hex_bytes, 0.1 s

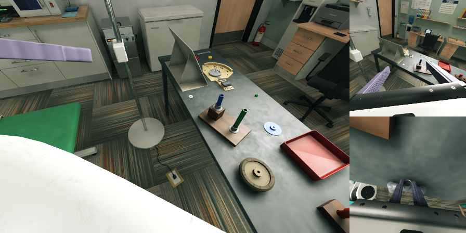R 517 543 -344, -53 79 -30, 49 0 -87, 28. L -226 138 295, 67 39 63, 74 -28 -61, 128. Base. Camera 570, 0 77 64, 100 0 0

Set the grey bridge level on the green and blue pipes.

76A7CF73A800800800FF7800800800800800800000800800800
